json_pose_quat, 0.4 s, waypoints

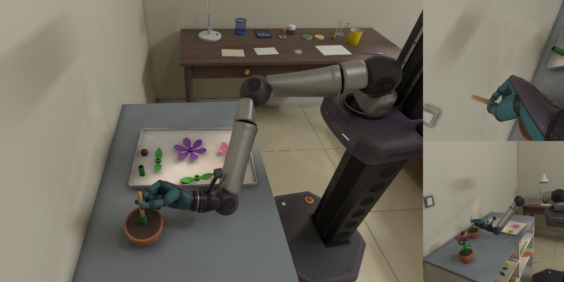R 756 179 960, 78 55 30, 58 -82 0, 0, tips 16 38 124, 16 55 126, 6 45 63, -11 43 56, -22 42 51. Base. Camera 672 592 1533, -15 -72 -68, -98 19 2
{"arm": {"position": [0.756, 0.179, 0.960], "rotation": [0.244, -0.563, -0.178, -0.769], "gripper": 0.000, "thumb": [0.016, 0.038, 0.124], "index": [0.016, 0.055, 0.126], "middle": [0.006, 0.045, 0.063], "ring": [-0.011, 0.043, 0.056], "little": [-0.022, 0.042, 0.051]}, "base": [0.000, 0.000, 0.000]}

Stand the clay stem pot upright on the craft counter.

{"arm": {"position": [0.733, 0.168, 0.965], "rotation": [0.246, -0.560, -0.175, -0.772], "thumb": [0.021, 0.053, 0.118], "index": [0.019, 0.037, 0.119], "ring": [-0.011, 0.043, 0.055], "little": [-0.021, 0.041, 0.051]}, "base": [0.000, -0.001, 0.000]}
